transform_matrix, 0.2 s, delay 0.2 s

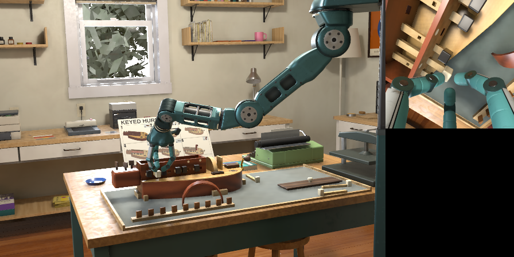R 663 74 136, 16 -8 -98, -70 69 -17, 18, tips 0 -18 151, 15 8 151, -15 8 151. Base. Camera -113 1447 503, 42 -90 -14, -91 -42 -3
matrix: -0.694 -0.702 0.160 0.663 -0.718 0.691 -0.082 0.074 -0.053 -0.172 -0.984 0.136; gripper: 0.018; thumb: 0.000 -0.018 0.151; index: 0.015 0.008 0.151; middle: -0.015 0.008 0.151
base: 0.000 0.000 0.000

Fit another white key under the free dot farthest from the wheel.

matrix: -0.689 -0.688 0.226 0.641 -0.723 0.671 -0.162 0.095 -0.040 -0.275 -0.961 0.127; gripper: 0.023; thumb: 0.000 -0.020 0.152; index: 0.017 0.010 0.152; middle: -0.017 0.010 0.152
base: 0.000 0.000 0.001
